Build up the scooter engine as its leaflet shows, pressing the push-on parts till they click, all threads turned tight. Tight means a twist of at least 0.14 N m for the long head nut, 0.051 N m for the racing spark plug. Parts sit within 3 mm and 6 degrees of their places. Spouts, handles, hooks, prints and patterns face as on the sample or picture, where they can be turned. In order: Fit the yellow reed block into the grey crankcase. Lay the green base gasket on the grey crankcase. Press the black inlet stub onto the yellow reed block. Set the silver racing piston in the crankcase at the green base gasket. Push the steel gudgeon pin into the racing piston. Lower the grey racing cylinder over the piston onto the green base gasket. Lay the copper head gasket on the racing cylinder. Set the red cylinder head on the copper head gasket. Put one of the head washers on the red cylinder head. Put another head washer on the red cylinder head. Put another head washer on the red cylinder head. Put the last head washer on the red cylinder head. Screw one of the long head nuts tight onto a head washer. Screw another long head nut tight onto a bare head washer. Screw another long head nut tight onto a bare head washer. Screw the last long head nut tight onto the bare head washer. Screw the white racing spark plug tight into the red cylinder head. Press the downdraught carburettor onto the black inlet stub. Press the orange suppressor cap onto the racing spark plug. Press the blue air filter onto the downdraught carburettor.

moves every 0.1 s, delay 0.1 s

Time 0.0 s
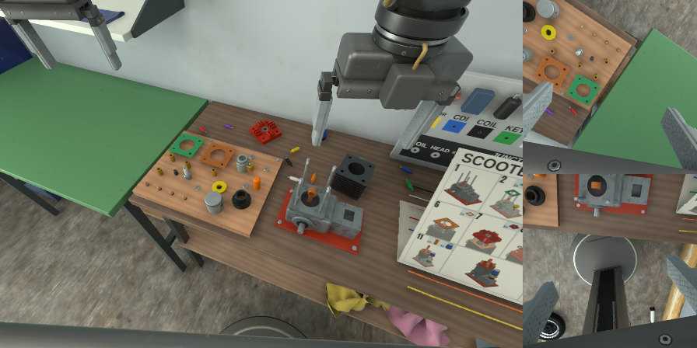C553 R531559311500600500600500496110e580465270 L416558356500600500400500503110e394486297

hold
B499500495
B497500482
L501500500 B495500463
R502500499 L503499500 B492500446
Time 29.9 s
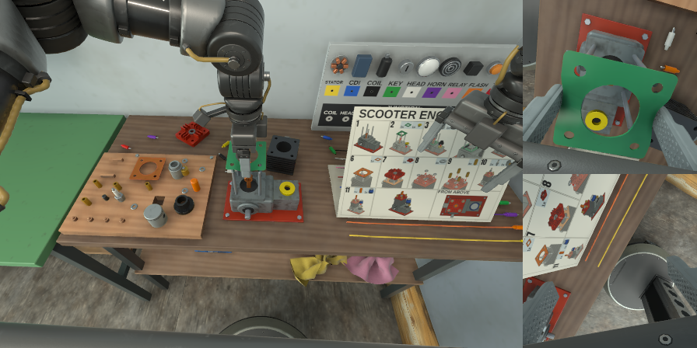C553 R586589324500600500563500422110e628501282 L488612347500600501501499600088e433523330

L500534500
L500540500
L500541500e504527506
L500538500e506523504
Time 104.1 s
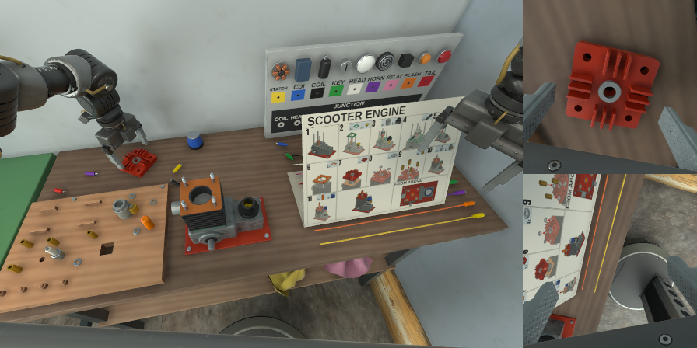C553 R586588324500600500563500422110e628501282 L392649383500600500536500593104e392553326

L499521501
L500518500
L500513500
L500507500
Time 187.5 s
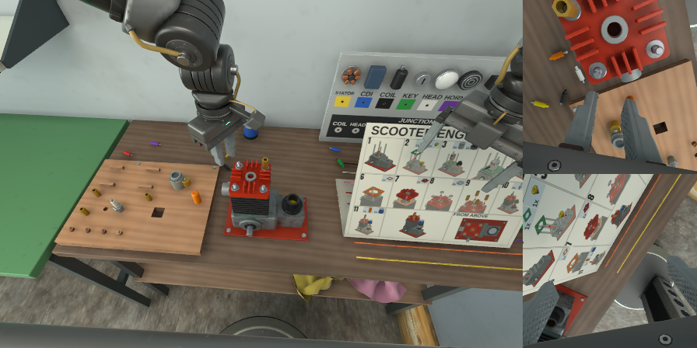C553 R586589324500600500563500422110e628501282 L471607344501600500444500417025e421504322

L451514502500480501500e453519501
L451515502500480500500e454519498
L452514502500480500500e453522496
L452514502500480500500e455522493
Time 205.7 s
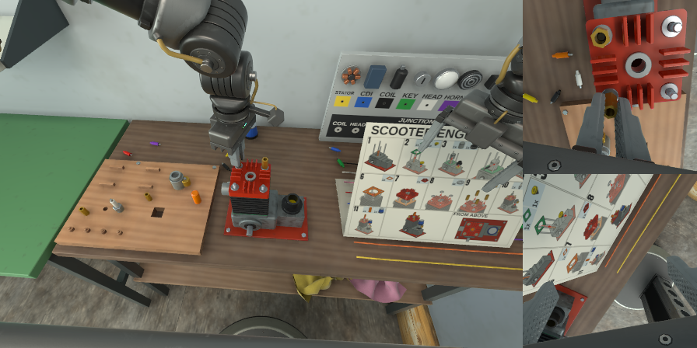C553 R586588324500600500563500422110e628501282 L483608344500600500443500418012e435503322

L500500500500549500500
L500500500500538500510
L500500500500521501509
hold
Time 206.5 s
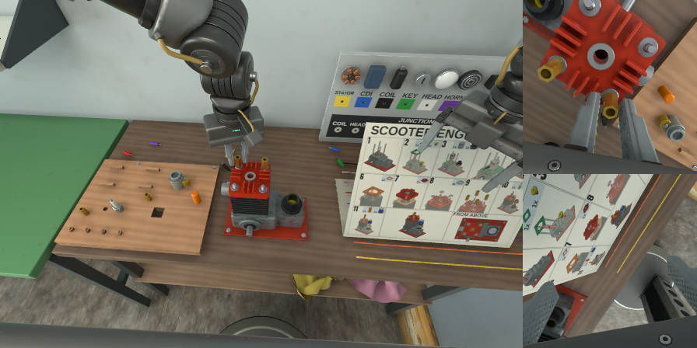C553 R586589324500600500563500422110e628501282 L483608344500600500404500470021e436502321

L500500500500454500500
L500500500500441500500
L499500500500440500500
L499500500500441500500
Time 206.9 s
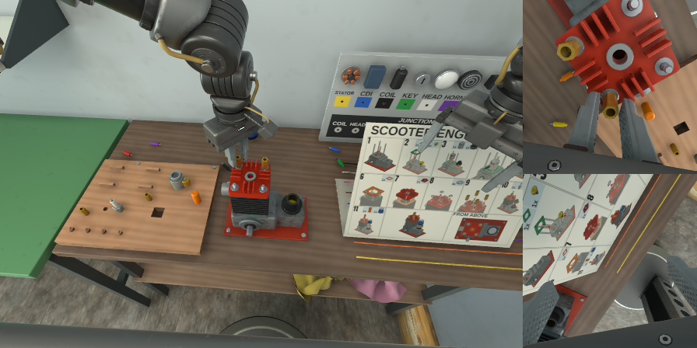C553 R586589324500600500563500422110e628501282 L483608344500600500439500421021e433506323

L500500500501440500500
L500500500501440500500
L500500499500440500500e496508504
L500500500500440500500
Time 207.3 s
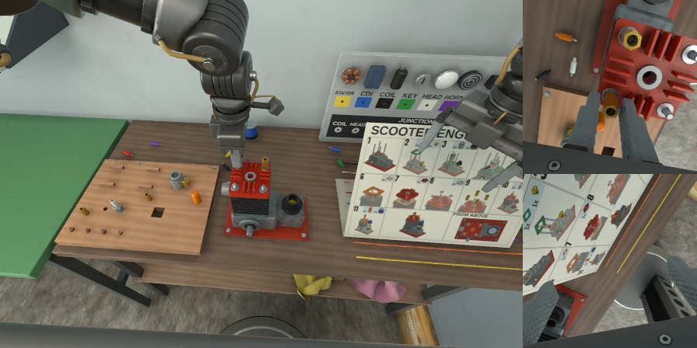C553 R586589324500600500563500422110e628501282 L483608344500600500518500402021e430510326

L500500500500441500500
L500500500500441500500
L500499500500441500500
L499500500500440500500e497508503
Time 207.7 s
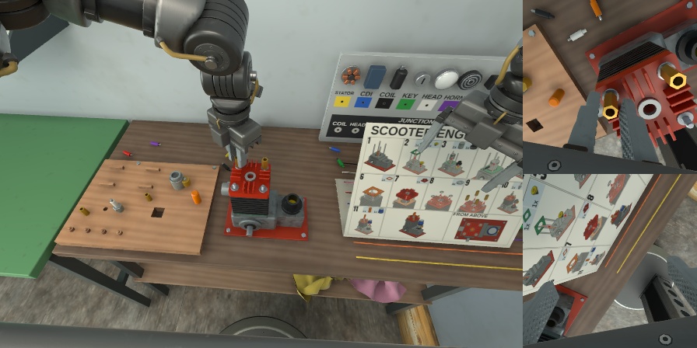C553 R586589324500600500563500422110e628501282 L483608344500600500585500447021e428515327

L500500500500440500500
L500500499500441500500
L500500499500441500500e498507503
L500500500500440500500e501499500
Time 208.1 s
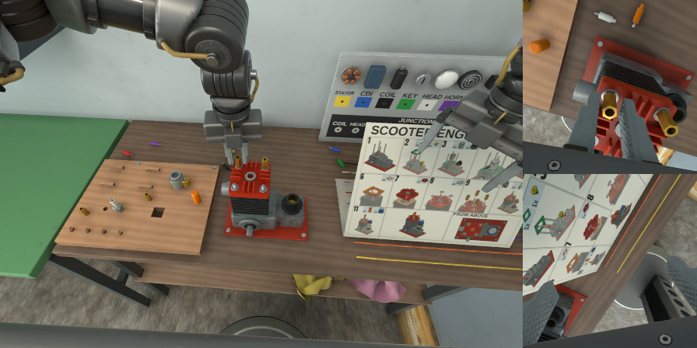C553 R586589324500600500563500422110e628501282 L483608344500600500596500527021e427518329

L500500500500441500500
L500500500500441500500e501498499
L500500500500441500500e501498499
L500500500500440500500
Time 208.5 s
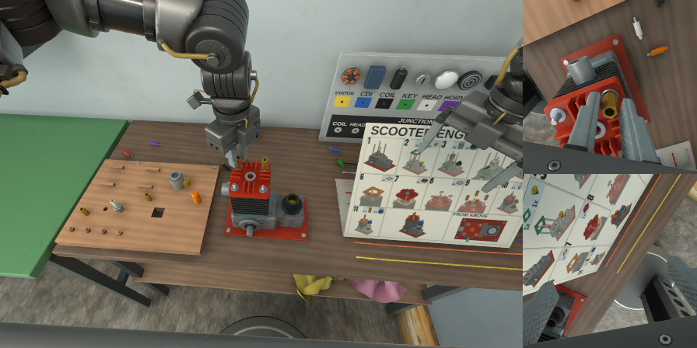C553 R586589324500600500563500422110e628501282 L483608344500600500544500590021e427517328

L500500499500441500500e500500500
L499500500500441500500e501497499
L500499500500442500500
L500499500500449500500
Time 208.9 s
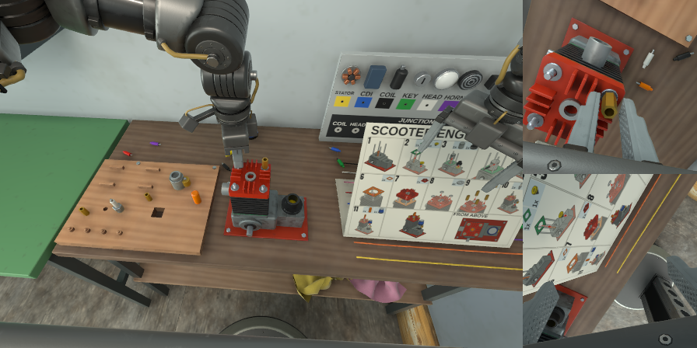C553 R586589324500600500563500422110e628501282 L483608344500600500464500593021e427518329

L500500500500460500500e498505502
L499500500500476500500
hold
hold
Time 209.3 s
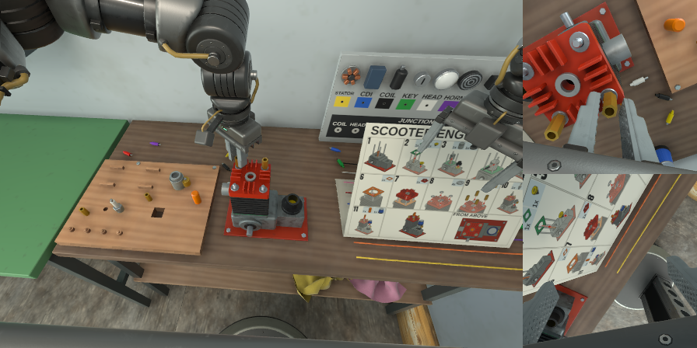C553 R586589324500600500563500422110e628501282 L483608344500600500425500566021e427519329

L500500500500501500479
hold
hold
hold
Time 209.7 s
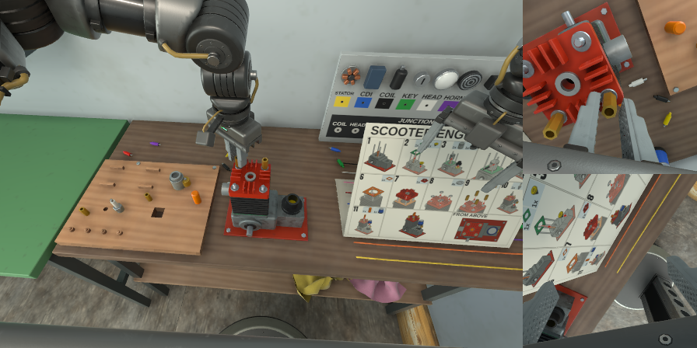C553 R586589324500600500563500422110e628501282 L483608344500600500425500566012e427519329

hold
hold
L500500500500523500500
L500500500500546500500
L500500500500558500500e503489496
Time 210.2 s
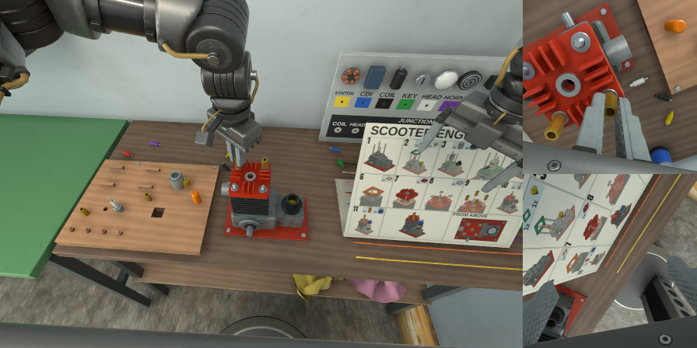C553 R586589324500600500563500422110e628501282 L483608344500600500440500580012e427519329

L500500500500559500500
L500500500500560500500
L500500500500559500500e504491496
L500500500500560500500
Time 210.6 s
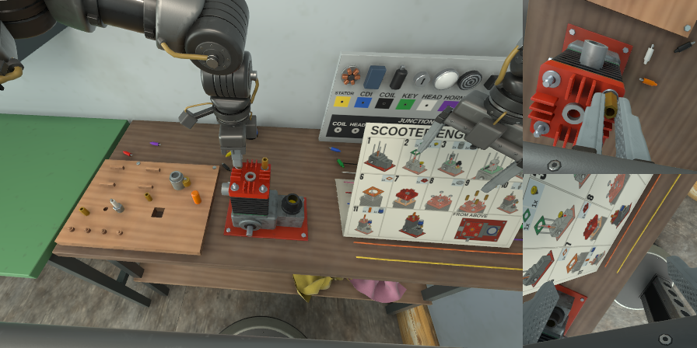C553 R586589324500600500563500422110e628501282 L483608344500600500518500598012e429514327

L500500500500559500500e505488495
L500500500500560500500
L500500500500560500500
L500500500500559500500e506490495
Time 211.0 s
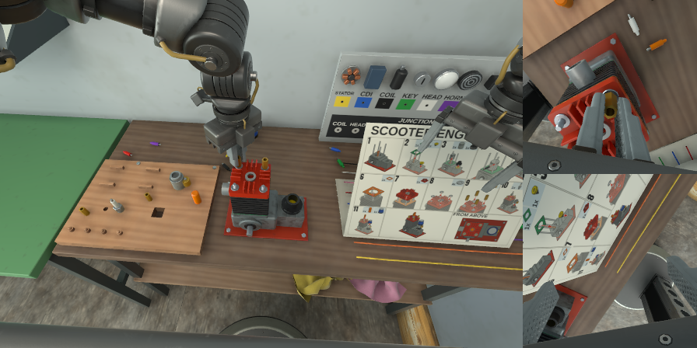C553 R586589324500600500563500422110e628501282 L483609344500600500585500553012e430510326

L500500500500560500500
L500500500500560500500
L500500500500559500500e507490494
L500500500500559500500
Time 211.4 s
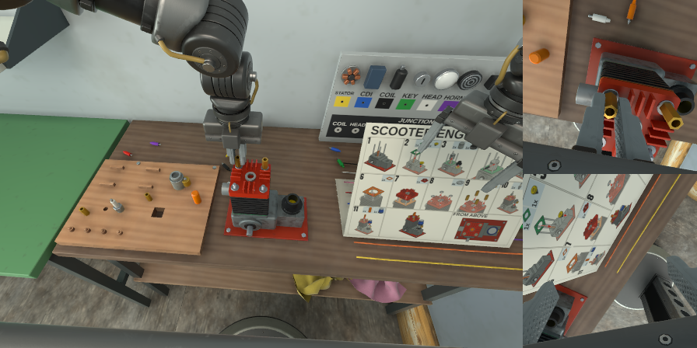C553 R586589324500600500563500422110e628501282 L483608344500600500596500472012e433506323

L500500500500559501500
L500500500500560501500e503496498
L500500500500560500500
L500500500500559500500e500500500
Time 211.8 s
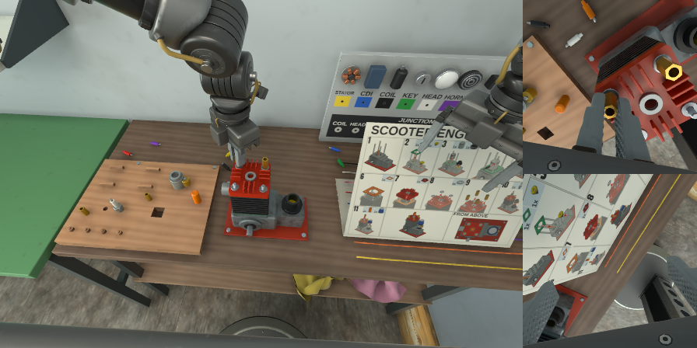C553 R586588324500600500563500422110e628501282 L483608344500600500544500410012e435503322

L500500500500559500500e500501501
L500500500500560500500
L500500500500560500500e500501501
L500500500500560500500
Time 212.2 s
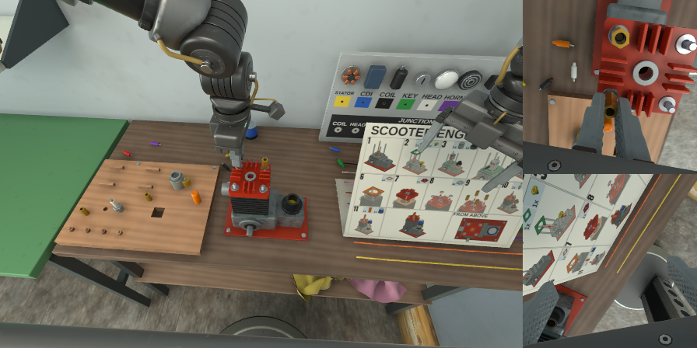C553 R586589324500600500563500422110e628501282 L483609344500600500463500407012e435503322

L500500500500558500500
L500500500500549500500
L500500500500538500510
L500500500500521500509
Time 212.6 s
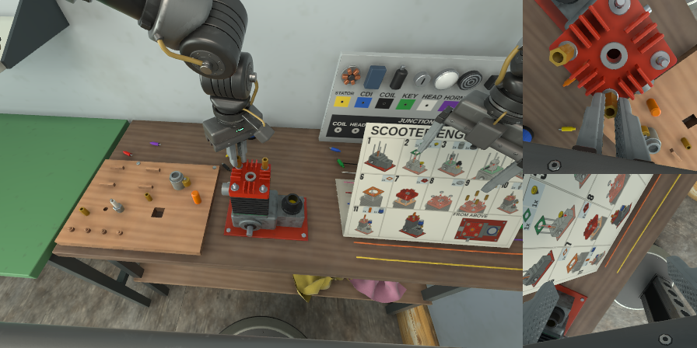C553 R586589324500600500563500422110e628501282 L483609344500600500410500456012e436502321

hold
L500500500500501500500
hold
hold
L500500500500477500500
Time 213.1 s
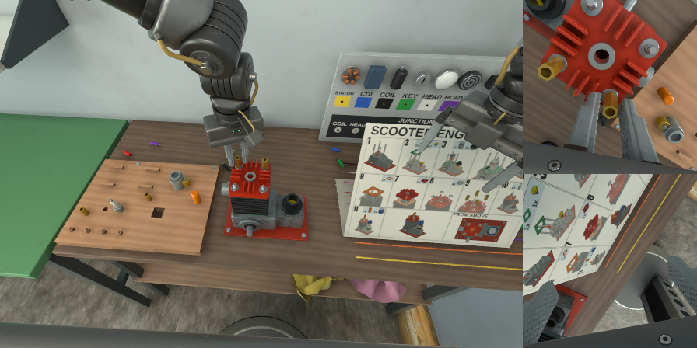C553 R586589324500600500563500422110e628501282 L483609344500600500405500468021e436501321

L500500500500454500500
L499500500500441500500
L499500500500441500500e494508504
L499500500500440500500
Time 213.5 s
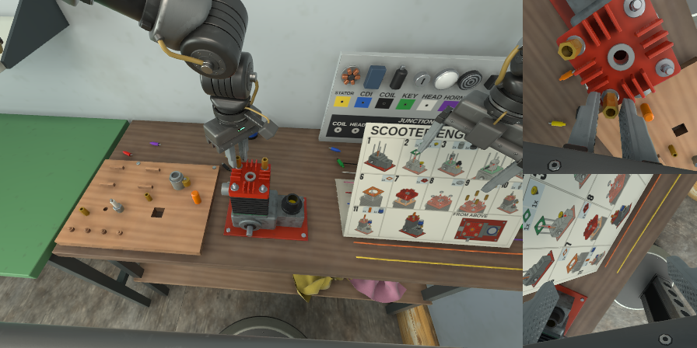C553 R586589324500600500563500422110e628501282 L483609344500600500441500419021e433505323

L500500500500440501500
L500500499500441500500
L500500500500440500500
L500500500501441500500e495508504
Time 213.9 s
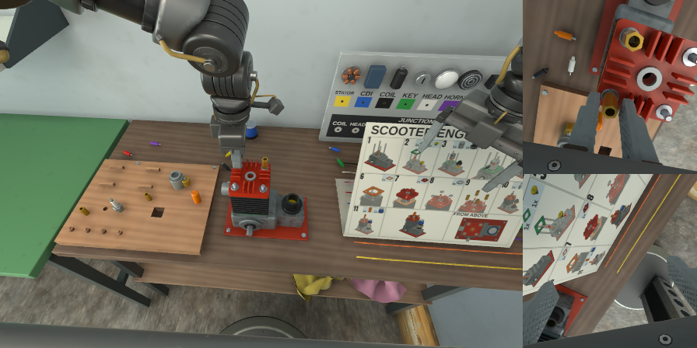C553 R586588324500600500563500422110e628501282 L483608344500600500520500402021e431509325

L500500500500440500500
L500500500500440500500
L500500500500441500500
L500500500500441500500e497508504
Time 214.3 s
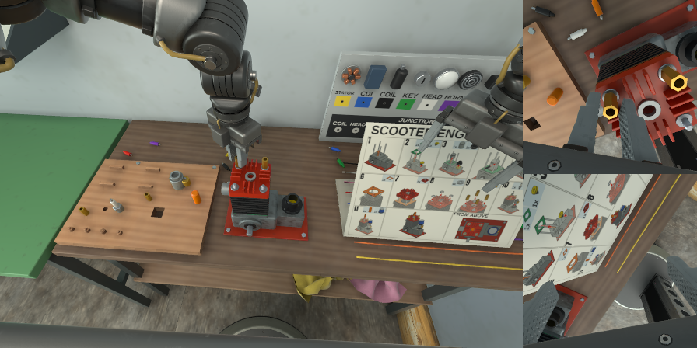C553 R586588324500600500563500422110e628501282 L483608344500600500586500450021e429513327

L500500500500441500500
L500500500500440500500
L500500499500440500500
L500500499500440500500e498509503
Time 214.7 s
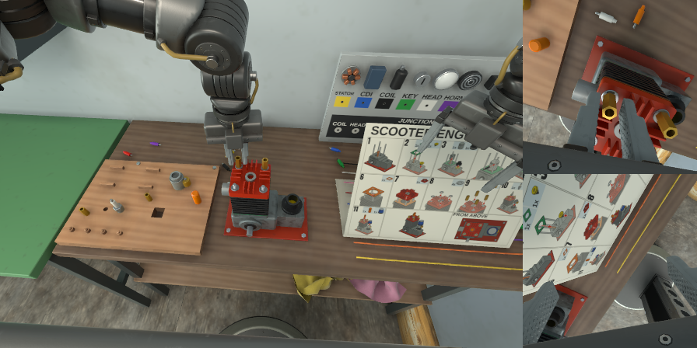C553 R586589324500600500563500422110e628501282 L483609344500600500595500530021e427518329

L500500500500441500500e501499499
L499500500500440500500
L500499500500441500500e500502501
L500500499500440500500e502497499
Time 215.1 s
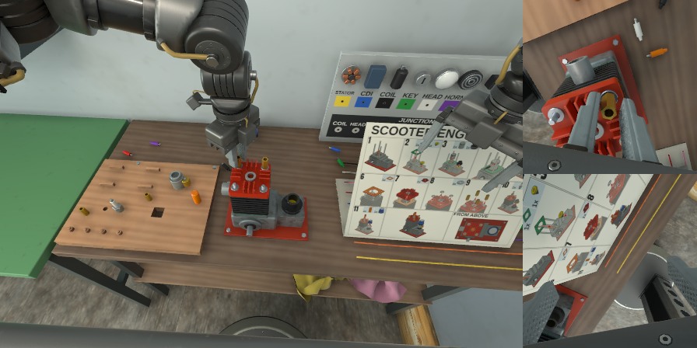C553 R586588324500600500563500422110e628501282 L483608344500600500542500591021e427518329

L500500500500440500500
L499500500500440500500e500503501
L500500500500442500500e501499500
L500500500500450500500e502496499
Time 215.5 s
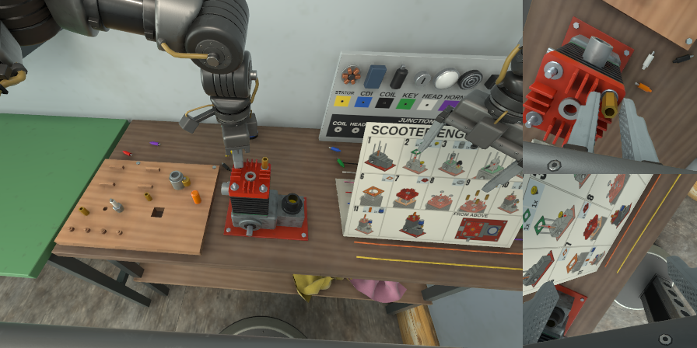C553 R586588324500600500563500422110e628501282 L483608344500600500461500592021e427518329

L500500499500460500500
L500499500500476500500
L500500500
hold
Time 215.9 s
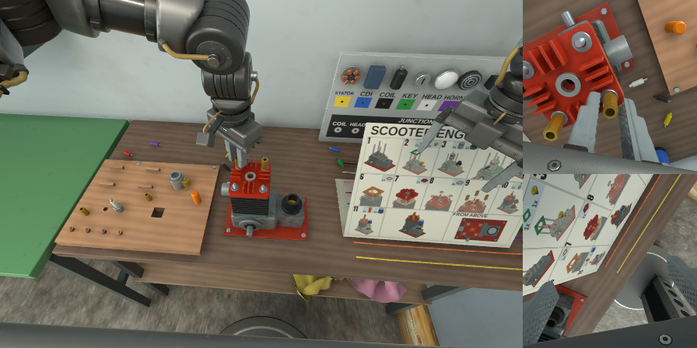C553 R586589324500600500563500422110e628501282 L483609344499600500423499564021e427518329

L500500499500500500479
hold
hold
hold
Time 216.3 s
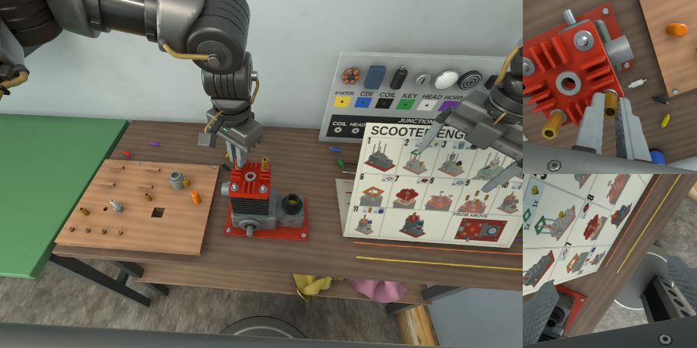C553 R586589324500600500563500422110e628501282 L483609344499600500423499564012e427518329

hold
hold
L500500500500524500500
L500500500500547500500e502490496
L500500500500559500500
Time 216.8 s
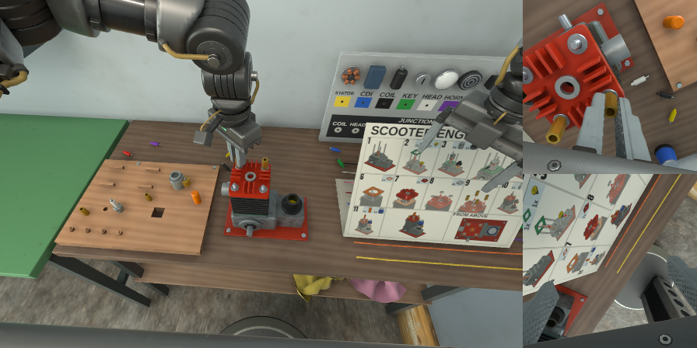C553 R586589324500600500563500422110e628501282 L483609344500600500446500584012e428517328

L500500500500558500500
L500500500500559500500e504490496
L500500500500560500500
L500500500500560500500
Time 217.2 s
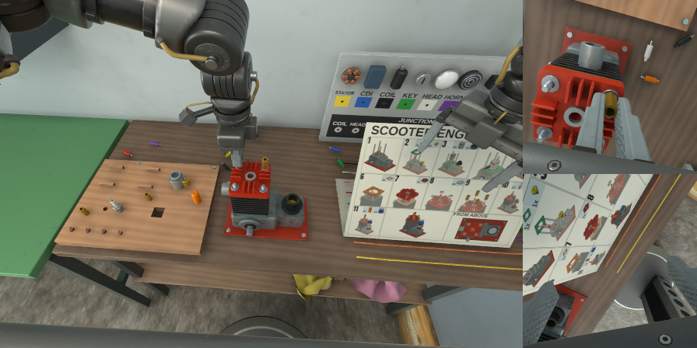C553 R586588324500600500563500422110e628501282 L483609344500600500526500597012e429513327

L500500500500559500500e506489495
L500500500500559501500
L500500500500560501500
L500500500500559501500
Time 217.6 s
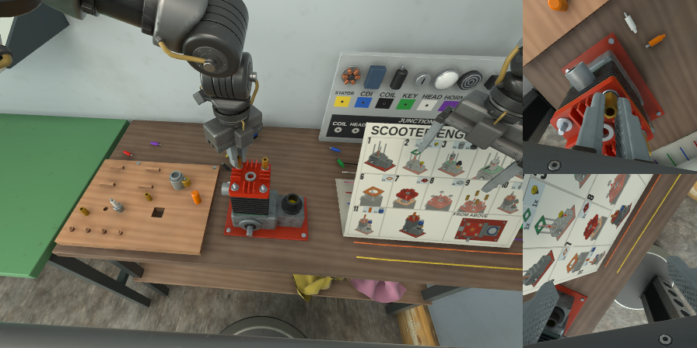C553 R586589324500600500563500422110e628501282 L483609344500600500589500545012e431509325

L500500500500559501500e508489494
L500500500500559501500
L500500500500559501500e509488493
L500500500500560500500e505494497
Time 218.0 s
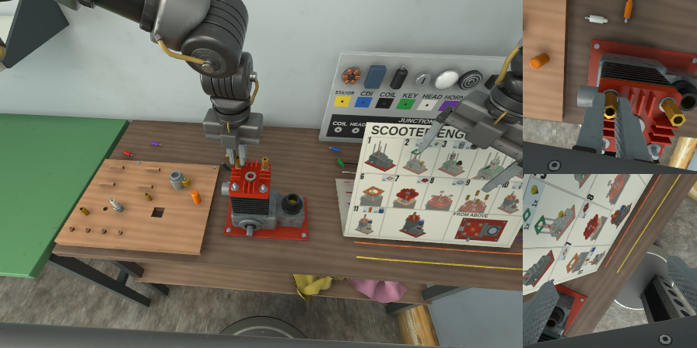C553 R586588324500600500563500422110e628501282 L483609344500600500594500466012e434504323

L500500500500560500500
L500500500500559501500e502499500
L500500500500559501500e499503501
L500500500500559500500
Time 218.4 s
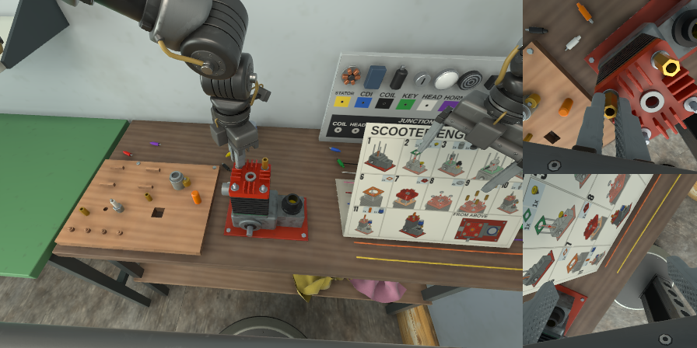C553 R586589324500600500563500422110e628501282 L483609344500600500537500407012e434504322

L500500500500560500500e500502501
L500500500500560500500
L500500500500559500500
L500500500500559500500e501500500
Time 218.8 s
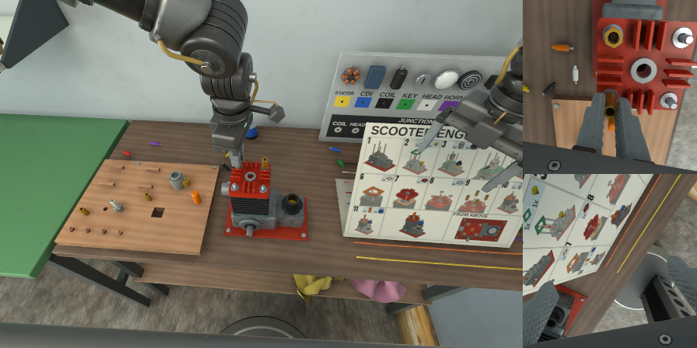C553 R586589324500600500563500422110e628501282 L483609344500600500457500410012e435503322

L500500500500558500500
L500500500500549500500
L500500500500538500510
L500500500500521500509
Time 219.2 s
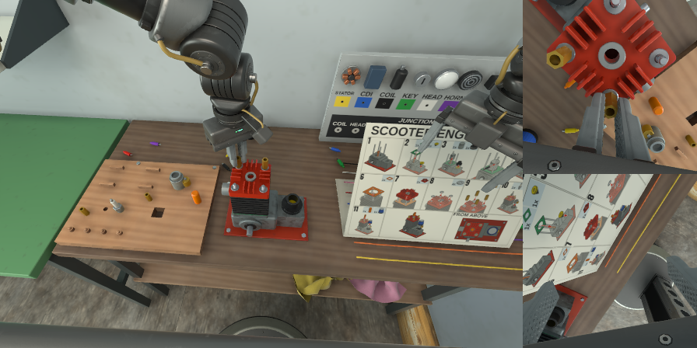C553 R586589324500600500563500422110e628501282 L483609344500600500409500458012e436503321

L500500500500509500500
hold
hold
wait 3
L500500500500476500500
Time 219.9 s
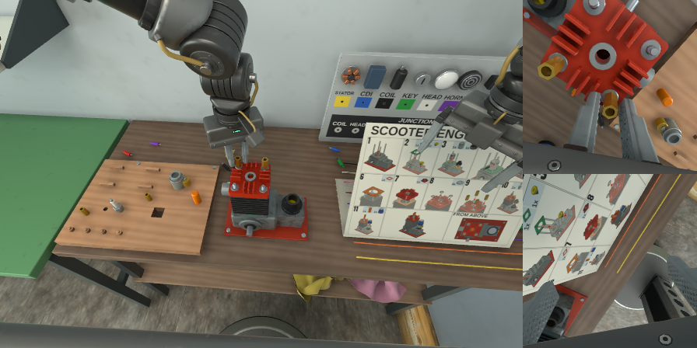C553 R586589324500600500563500422110e628501282 L483609344500600500406500466021e436502321

L499500500500453500500
L499500500500441500500
L500500500500442500500
L500500500500450500500
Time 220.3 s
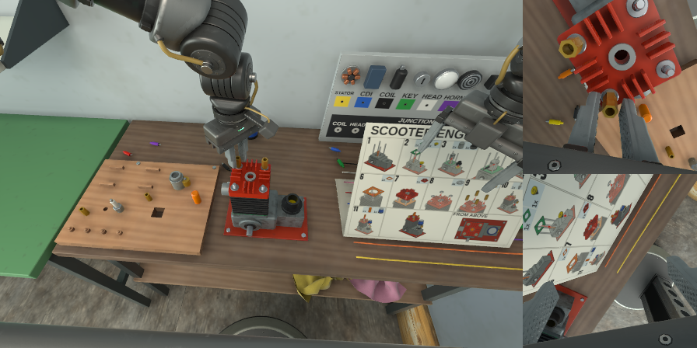C553 R586589324500600500563500422110e628501282 L483609344500600500443500418021e433506323

L500500499500462500500e498505502
L500500500500479500500
hold
L500500500500498500500
